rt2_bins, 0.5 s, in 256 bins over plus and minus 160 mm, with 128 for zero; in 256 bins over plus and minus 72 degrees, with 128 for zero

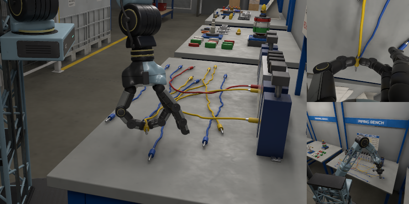R 438 -497 894, 8 -20 -98, 100 4 7, 6, tips 0 -17 158, 30 95 176, 0 12 159, -30 95 176. Base. Camera 368 -1426 1293, 9 94 -33, 100 -8 4

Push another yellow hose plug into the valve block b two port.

0 203 191 140 129 120 181 255 128 129 127 128 128 128 128 127 127 128 128 128 128 128 128
